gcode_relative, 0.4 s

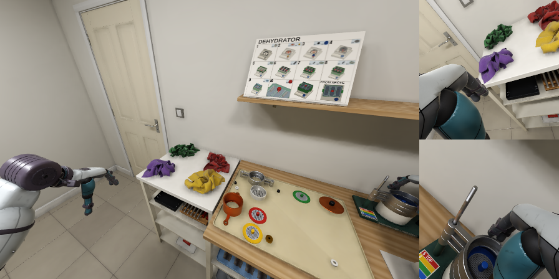R 783 -746 146, 7 -1 -100, 100 2 7, 113, tips 21 -8 153, 33 126 155, 9 126 154. L 418 551 211, 0 0 -100, -98 -18 0, 119, tips 21 14 152, 30 -130 154, 6 -130 154. Base. Camera 135 22 684, 86 22 -47, 25 -97 0

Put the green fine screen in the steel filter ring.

T1 G91 G1 X0.0 Y0.0 Z0.0 A0.0 B0.0 C0.0 S116.9
T1 M100 (index) 0.1 1.4 -0.1
T1 M100 (middle) 0.1 -1.4 0.0
